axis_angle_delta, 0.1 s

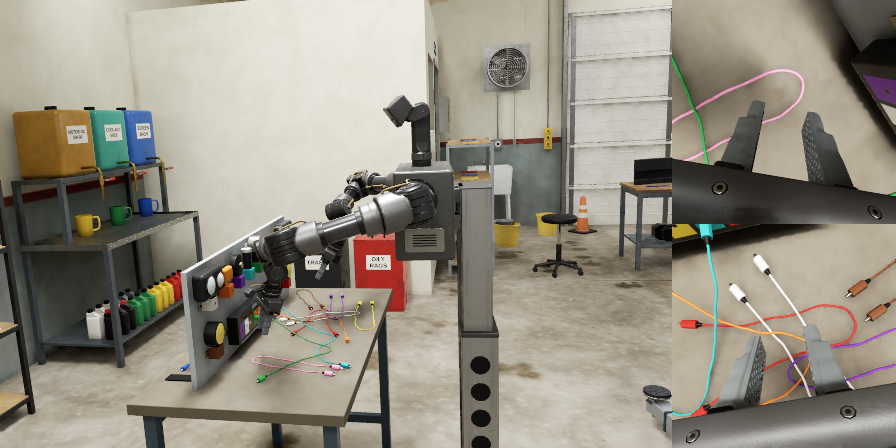R 468 -320 984, 50 0 -87, 0 -100 0, 33. L 582 111 919, 28 -2 -96, 55 -81 17, 33. Base. Camera 23 1906 1584, 16 -97 -17, -99 -15 -5

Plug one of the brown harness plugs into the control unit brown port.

right position: 0.0 0.0 0.0
left position: -1.1 6.9 -0.6; rotation: -0.16 0.50 0.85 17.0
base: 0.0 0.0 0.0
